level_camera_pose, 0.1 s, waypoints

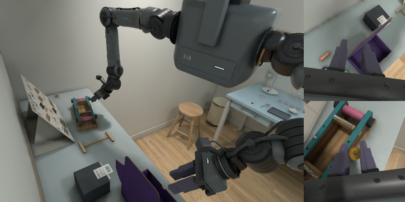R -309 656 1048, -65 72 26, 37 0 93, 24. L 105 416 302, -69 71 12, 17 0 99, 30. Base. Camera 765, 5 52 85, 99 -10 0
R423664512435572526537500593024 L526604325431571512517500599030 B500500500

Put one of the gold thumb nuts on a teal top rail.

R417663504435572526538501592000 B500501500
